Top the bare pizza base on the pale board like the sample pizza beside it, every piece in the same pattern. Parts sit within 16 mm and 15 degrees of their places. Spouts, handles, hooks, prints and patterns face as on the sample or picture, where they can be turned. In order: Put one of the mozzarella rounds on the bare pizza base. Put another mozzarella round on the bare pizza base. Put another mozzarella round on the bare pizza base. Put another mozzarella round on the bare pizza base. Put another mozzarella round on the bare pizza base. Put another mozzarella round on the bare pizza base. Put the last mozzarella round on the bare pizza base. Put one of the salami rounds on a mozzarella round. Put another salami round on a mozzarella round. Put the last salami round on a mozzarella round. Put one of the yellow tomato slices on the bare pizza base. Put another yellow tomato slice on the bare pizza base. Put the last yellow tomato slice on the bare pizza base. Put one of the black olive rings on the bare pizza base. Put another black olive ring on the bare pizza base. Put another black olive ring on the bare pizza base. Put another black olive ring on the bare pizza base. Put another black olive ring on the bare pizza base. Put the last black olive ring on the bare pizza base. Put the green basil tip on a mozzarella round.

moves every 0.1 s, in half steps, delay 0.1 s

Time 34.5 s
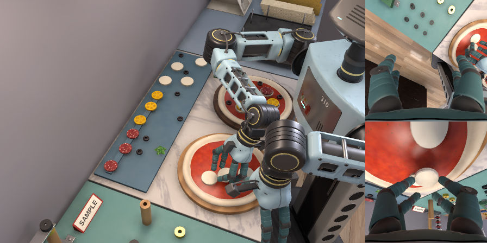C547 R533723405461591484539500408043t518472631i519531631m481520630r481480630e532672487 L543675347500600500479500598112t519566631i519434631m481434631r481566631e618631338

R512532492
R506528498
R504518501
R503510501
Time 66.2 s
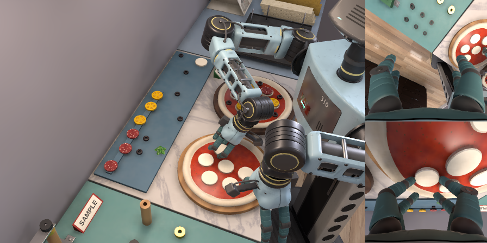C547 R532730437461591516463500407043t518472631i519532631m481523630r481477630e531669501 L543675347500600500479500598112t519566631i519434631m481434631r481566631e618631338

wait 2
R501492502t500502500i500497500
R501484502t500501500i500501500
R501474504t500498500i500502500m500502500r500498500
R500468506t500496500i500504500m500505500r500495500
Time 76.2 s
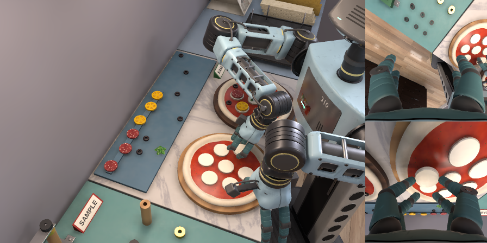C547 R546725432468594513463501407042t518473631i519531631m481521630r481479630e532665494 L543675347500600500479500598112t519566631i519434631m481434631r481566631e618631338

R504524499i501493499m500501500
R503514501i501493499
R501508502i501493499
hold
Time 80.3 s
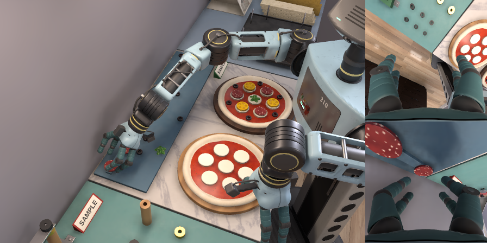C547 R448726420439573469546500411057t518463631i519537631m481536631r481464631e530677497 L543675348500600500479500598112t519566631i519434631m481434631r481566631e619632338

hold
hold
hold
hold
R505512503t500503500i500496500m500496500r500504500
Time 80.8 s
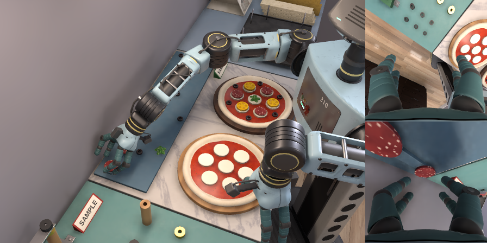C547 R446728420439572467547500412057t518463631i519537631m481536631r481464631e530679495 L543675348500600500479500598112t519566631i519434631m481434631r481566631e619632338

R505522503t500505499i500493499m500493499r500507499
R505522503t500502500i500497500m500497500r500503500
Ri500501500m500502500r500498500
hold
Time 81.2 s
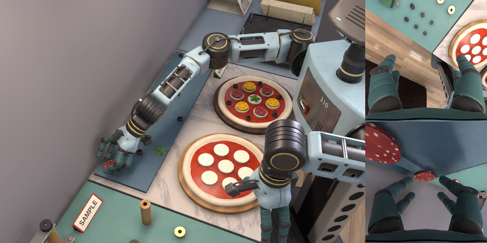C547 R446731420439572467547500412049t518467631i519532631m481532631r481469631e530681495 L543675348500600500479500598112t519566631i519434631m481434631r481566631e619632338

R503500503t500499500
Rm500501500
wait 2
R503500501t500506500i500494500m500494500r500506500
Rt500512500i500488500m500488500r500512500
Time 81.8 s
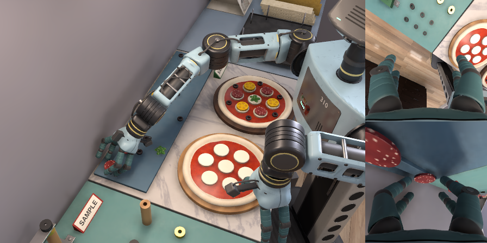C547 R446731420439572467547500412053t518465631i519535631m481535631r481465631e530681495 L543675348500600500479500598112t519566631i519434631m481434631r481566631e619632338

Rt500512500i500488500m500488500r500512500
Rt500502499i500496499m500496499r500504499
Rt500503499i500493498m500495498r500505498
Rm500497499
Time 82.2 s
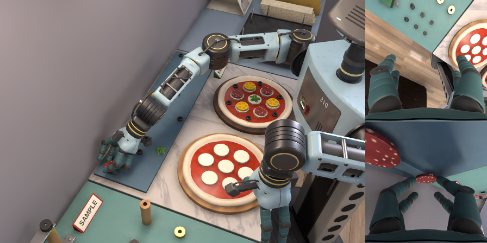C547 R446732420439572467547500412037t518474631i519527632m481524631r481475631e530681495 L543675348500600500479500598112t519566631i519434631m481434631r481566631e619632338

R503492503t500506499i500492498m500495499r500505499
R503484503i500493499
R503468503
R501456504
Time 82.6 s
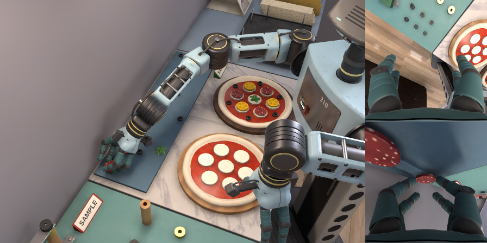C547 R447731420439572467547500412035t518474631i519526631m481521630r481479629e530681495 L543675348500600500479500598112t519566631i519434631m481434631r481566631e619632338

R501462502
hold
hold
hold
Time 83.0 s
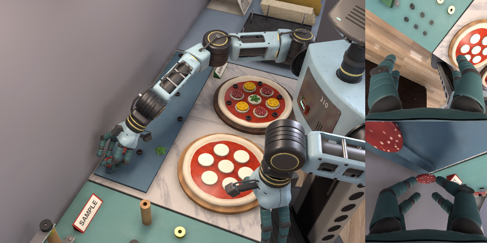C547 R446725420439572467547500412034t518475630i519525631m481520630r481480629e530679496 L543675348500600500479500598112t519566631i519434631m481434631r481566631e619632338

R503498503
hold
hold
hold
R516488499i500493498m500498500r500502500
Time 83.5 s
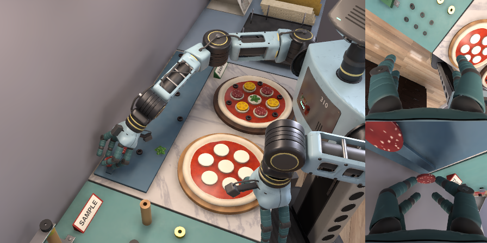C547 R447725420439572467547500412033t518476630i519525631m481520630r481480629e530678496 L543675348500600500479500598112t519566631i519434631m481434631r481566631e619632338

R534478495e501476516
R562474491
R586480487
R608488484500502500500
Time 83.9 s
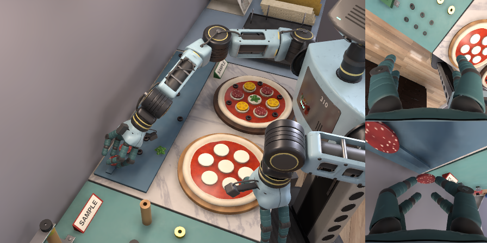C547 R452722418438572467547500412032t518476630i519524631m481518629r481482629e530675498 L543675348500600500479500598112t519566631i519434631m481434631r481566631e619631338

R624496479
R631498477
R635500476e503478510
R635498476
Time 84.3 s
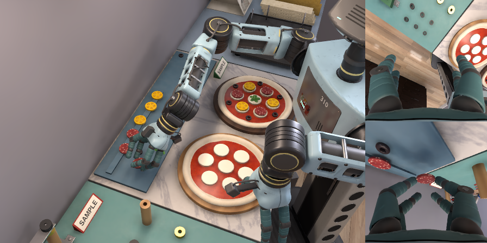C547 R472721415438572468546500411032t518476630i519524631m481518629r481482629e530672504 L543675348500600500479500598112t519566631i519434631m481434631r481566631e619631338

R636500477499502498500
R636500477
R638500477t500505499i500494499
R637500475
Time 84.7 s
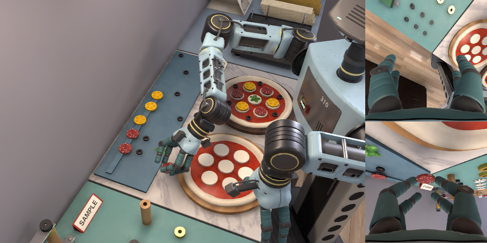C547 R493721411438571468545500411032t518476630i519524630m481518629r481482629e531669504 L543675348500600500479500598112t519566631i519434631m481434631r481566631e618631338

R637500475e504488453
R637500475500502500500e505486444
R636500477
R627500478
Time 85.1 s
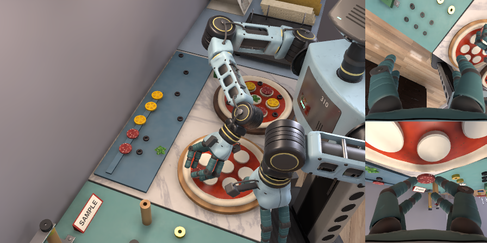C547 R515721406438571468545500411031t518477630i519524631m481518629r481482629e531667498 L543675348500600500479500598112t519566631i519434631m481434631r481566631e618631338

R613500480
R592504485
R568510491
R544522494
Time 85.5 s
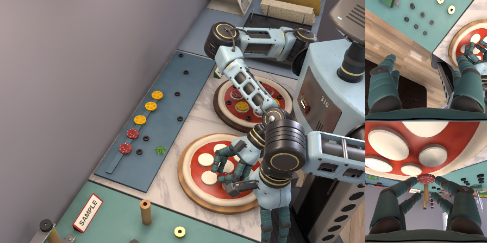C547 R533722403437572469545500410031t518477630i519524631m481518629r481482629e533666487 L543675347500600500479500598112t519566631i519434631m481434631r481566631e618631338

R527530498
R513530500
R506524500
hold
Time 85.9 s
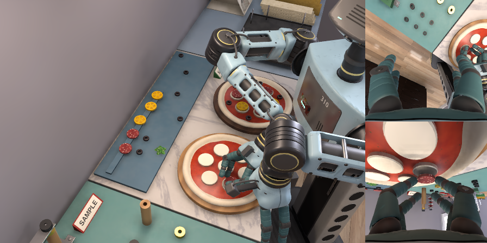C547 R537726402438572469545500410031t518477630i519524631m481518629r481482629e533668483 L543675347500600500479500598112t519566631i519434631m481434631r481566631e618631338

hold
hold
R501500504
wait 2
R501492502t500502500i500496499
R501484502t500499500i500499500
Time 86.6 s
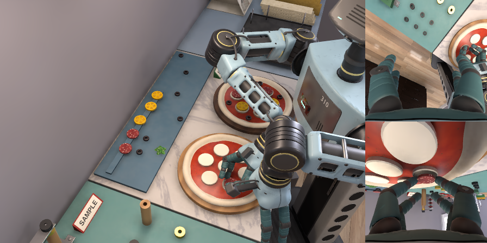C547 R537728402438572469545500410031t518477630i519524631m481518629r481482629e533669483 L543675348500600500479500598112t519566631i519434631m481434631r481566631e618631338

R501474502500502500500t500498500i500502500m500502500r500498500e503484501
R497470505t500496500i500505500m500505500r500495500e501482508
R484470509500498500500t500491500i500510500m500513501r500487501e498482521
R466476517502494499500m500513501r500487501e493486542
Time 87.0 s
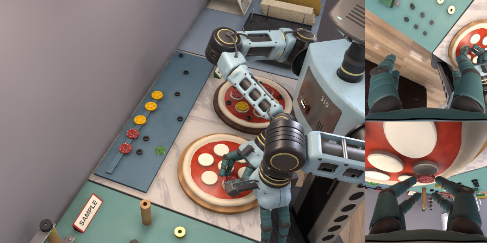C547 R537724402438572469544500410035t518474630i519526631m481519630r481481629e534667483 L543675347500600500479500598112t519566631i519434631m481434631r481566631e618631338

R436484529502490499500t500495500i500505500r500490501e488494567
R412492541501490497500m500506501r500494501e486498588
R392498549501488497500e489502602
R379500556501488497500
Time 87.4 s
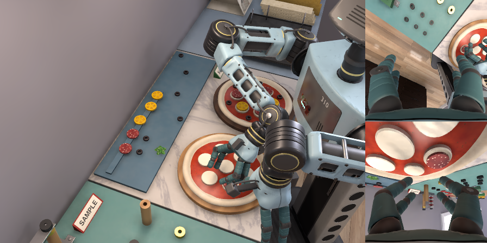C547 R528722405440573467548500412050t518467631i519533631m481532631r481469631e532666492 L543675347500600500479500598112t519566631i519434631m481434631r481566631e618631338

R374498557501488497500
R372498558501488497500r500499500
R372498558500490500500
R372498558500490500500
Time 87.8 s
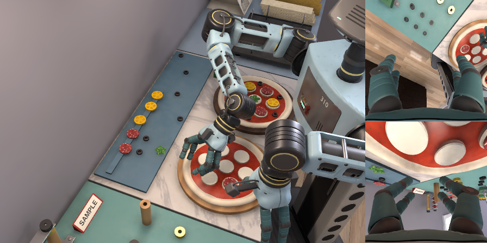C547 R508722414443574464554500416050t518467631i519533631m481533631r481467631e532667509 L543675348500600500479500598112t519566631i519434631m481434631r481566631e618631338

R370498559502490499500e510510556
R370498559502488499500e508506537
R372498558502488499500
R374500557500488500500
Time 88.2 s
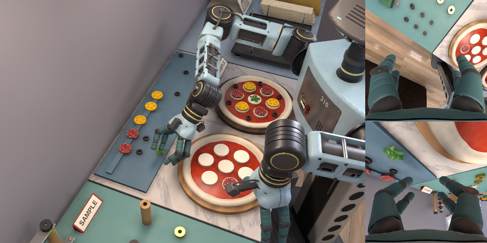C547 R487722423447575461559500419050t518467631i519533631m481533631r481467631e533669519 L543675348500600500479500598112t519566631i519434631m481434631r481566631e618631338

R379506554499490498500
R388514551499488498500
R407524543502490499500
R427530534502490499500
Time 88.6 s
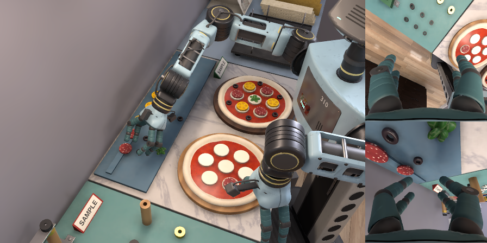C547 R467723432450576458564499423050t518467631i519533631m481533631r481467631e533672521 L543675348500600500479500598112t519566631i519434631m481434631r481566631e619631338

R450528522502492499500
R471524514
R485516507
hold
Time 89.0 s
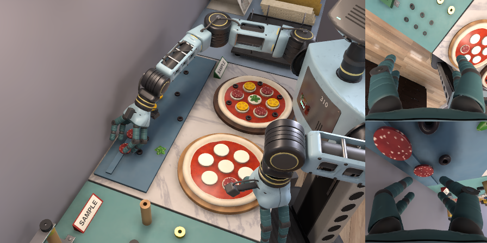C547 R456727437453577456568499427050t518467631i519533631m481533631r481467631e532676519 L543675348500600500479500598112t519566631i519434631m481434631r481566631e619631338

hold
R503500501
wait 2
R503510501i500499500r500501500
R503520503
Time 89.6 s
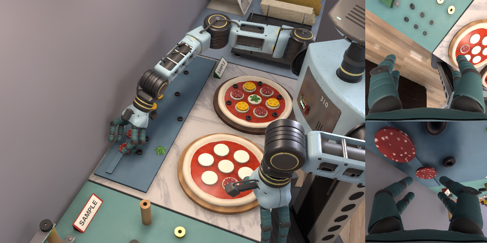C547 R455729437453577456568500427050t518467631i519533631m481533631r481467631e532677518 L543675348500600500479500598112t519566631i519434631m481434631r481566631e619631338

R503522503
hold
hold
hold
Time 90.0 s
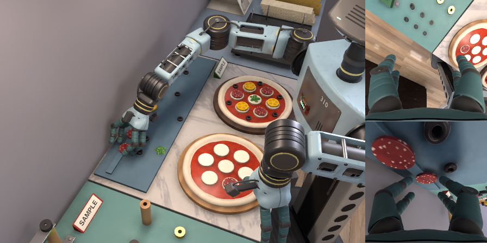C547 R456732437453577456568500427049t518467631i519533631m481533631r481467631e532679518 L543675348500600500479500598112t519566631i519434631m481434631r481566631e619631338

hold
Rt500511501i500489500m500488500r500511500
R503500501t500502500i500496499m500496499r500504499
Rt500504500i500493499m500492499r500508499
Ri500499500m500495500r500505500
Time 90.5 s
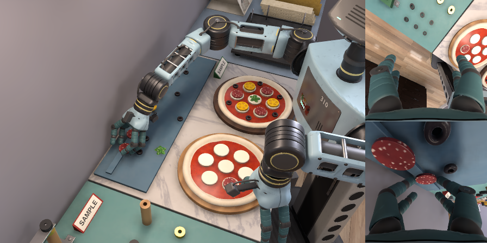C547 R456732437453577456568500427039t518472631i519528631m481527631r481473631e532679518 L543675348500600500479500598112t519566631i519434631m481434631r481566631e619631338

Rt501500500i500501500
R503498501i500501500m500499500r500501500
R503492501t500503499i500495499m500497499r500503499
R503484501t500506499i500492499m500495498r500505498
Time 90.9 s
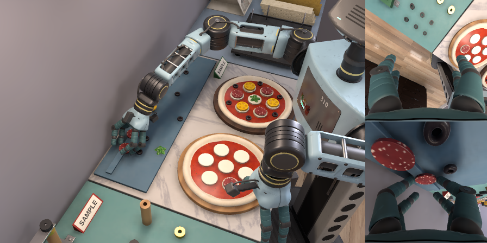C547 R456732437453577456568500427040t519471631i519528631m481523631r481477631e532679518 L543675348500600500479500598112t519566631i519434631m481434631r481566631e619631338

R501468502r500505499e499484496
R501456502e502476499
R503462501i500493499m500498500
R503478501
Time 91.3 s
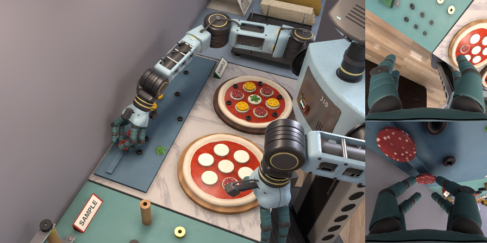C547 R456727437453577456568500427036t519474631i519526631m481519629r481482630e532677519 L543675348500600500479500598112t519566631i519434631m481434631r481566631e619631338

hold
hold
hold
R503498501
R513492500t500505500i500493499m500498500r500502500
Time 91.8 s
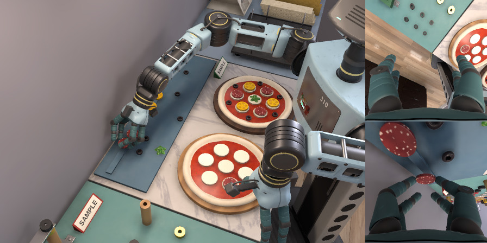C547 R456725437453577456568500427034t519474630i519525631m481518630r481482630e532675519 L543675348500600500479500598112t519566631i519434631m481434631r481566631e618631338

R527482498
R552476492
R579478485
R607486480500502500500
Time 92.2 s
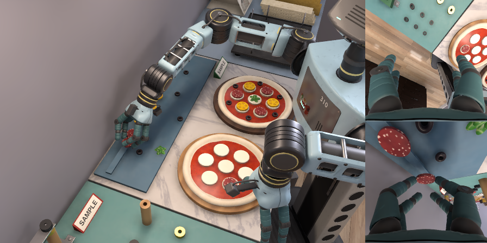C547 R460723436453577456568500427033t519475631i519524631m481516629r481484630e533674520 L543675348500600500479500598112t519566631i519434631m481434631r481566631e619631338

R629492475
R643498473500502500500e513480527
R648498471e510480518
R651500473e507480508
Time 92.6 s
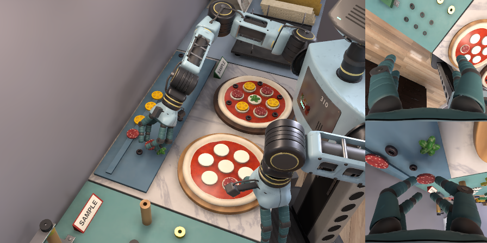C547 R480722432452576457567500426032t519475631i519524631m481516629r481484629e535670526 L543675348500600500479500598112t519566631i519434631m481434631r481566631e618631338

R651500473499502498500
R645500474
R633500476
R613502478
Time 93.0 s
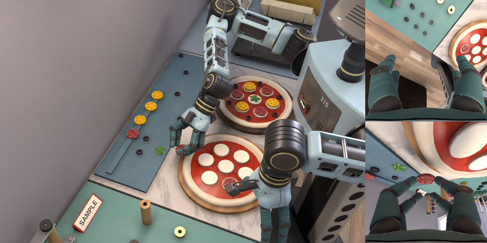C547 R504722428451576457566500425032t519475631i519524631m481516629r481484629e536668527 L543675348500600500479500598112t519566631i519434631m481434631r481566631e618631338

R589508482
R563518488
R540528493
R522530497500500500500
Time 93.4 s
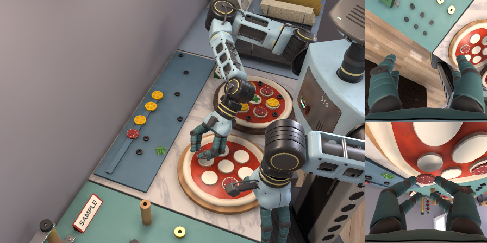C547 R518723424452576457566500425032t519475631i519523631m481516629r481484629e535667523 L543675348500600500479500598112t519566631i519434631m481434631r481566631e618631338

R511526501
R505518503
R503510501
hold
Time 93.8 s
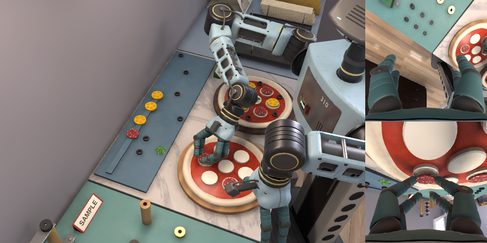C547 R520727424452576457566500425032t519475631i519523631m481516629r481484629e534670522 L543675348500600500479500598112t519566631i519434631m481434631r481566631e618631338

Rt500506499i500492498m500498500r500502500
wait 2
R501492502t500504499i500494499
R501484502t500501500i500498500m500501500r500499500
R501474504t500499500i500501500m500502500r500498500
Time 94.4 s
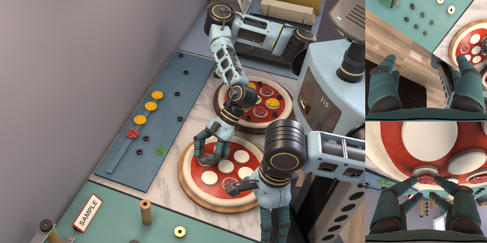C547 R520728424452576457566500425031t519476631i519523631m481514629r481486629e534670521 L543675348500600500479500598112t519566631i519434631m481434631r481566631e618631338

R499470504500502500500t500496500i500503500m500504500r500496500e504478507
R484470509500504500500t500494500i500505500m500506500r500494500
R466476517501508497500t500489500i500511500m500516501r500485501
R436486531501512497500t500493500i500507500r500485502
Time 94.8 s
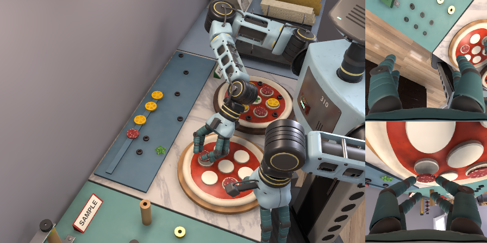C547 R519724425451576458566500425037t519473631i519526631m481517630r481482630e534667522 L543675348500600500479500598112t519566631i519434631m481434631r481566631e618631338

R413492543503516497500t500497500m500512501r500488501
R391498554503516497500
R380498559503516497500r500497500
R373500564501516497500m500502500
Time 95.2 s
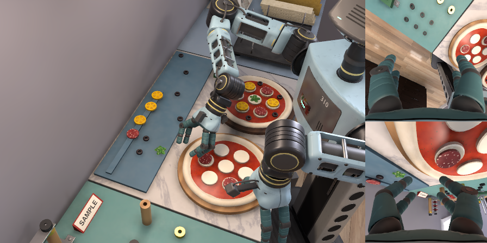C547 R506722430450578462560500420050t519466631i519533631m481531631r481468631e536667527 L543675348500600500479500598112t519566631i519434631m481434631r481566631e618631338

R373498564501516497500r500499500e508504518
R372498564501518497500
R373498562503518497500
R380504559503518497500
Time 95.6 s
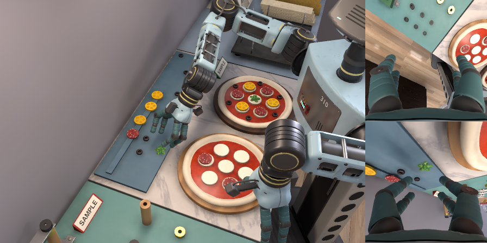C547 R486722441449580468553499415050t519466631i519533631m481533631r481467631e538668531 L543675348500600500479500598112t519566631i519434631m481434631r481566631e618631338

R389512554503516497500
R408522546502516499500
R426528536502516499500
R450528527502512499500
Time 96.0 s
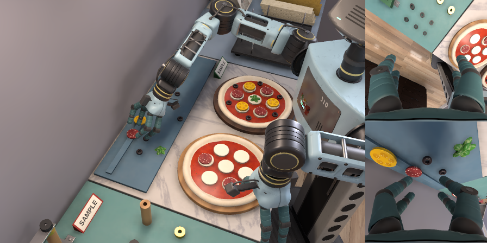C547 R467724450448581474545499410050t519466631i519533631m481533631r481467631e536671529 L543675348500600500479500598112t519566631i519434631m481434631r481566631e618631338

R468524517
R484516509
hold
hold
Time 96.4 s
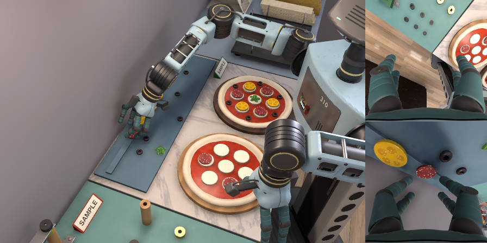C547 R459728453448582477540500408050t519466631i519533631m481533631r481467631e535673526 L543675348500600500479500598112t519566631i519434631m481434631r481566631e619631338

hold
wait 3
R504498499
hold
hold
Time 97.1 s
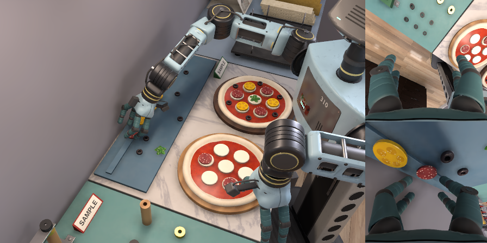C547 R459728453447582477540500408050t519466631i519533631m481533631r481467631e535673526 L543675348500600500479500598112t519566631i519434631m481434631r481566631e618631338

hold
R503512501t500501499i500498499m500499500r500501500
R503524501i500500499e499502496
R503526501t500501500e499502496
Ri500501500e499500496
